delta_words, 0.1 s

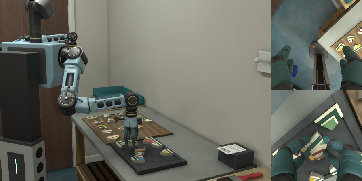R -14 573 1405, 1 100 1, 19 -1 98, 26, tips 19 -20 130, 19 21 130, -19 22 131, -19 -22 131. L -433 308 2073, 0 100 0, 94 0 -34, 112, tips 19 66 131, 19 -66 131, -19 -66 131, -19 66 131. Base. Camera 636, 0 22 98, 100 -2 0

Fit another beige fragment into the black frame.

R left 13 down 7 near 30 cw 12 tipleft 1 close 15t500508497i500486495m500485495r500515495 L right 0 tipaway 0 B500500500
